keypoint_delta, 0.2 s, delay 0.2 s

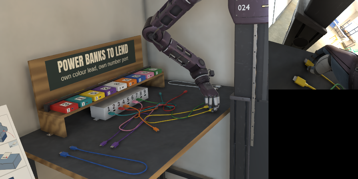R 303 469 1188, 0 100 0, 37 0 -93, 12, tips 13 27 105, 20 51 105, 5 51 105, -8 34 54, -18 33 49. Base. Camera 1322, -2 29 96, 100 9 0

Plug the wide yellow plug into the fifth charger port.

R500494498505501489497501511t503524490i498490496m499488495r500500497l501500497
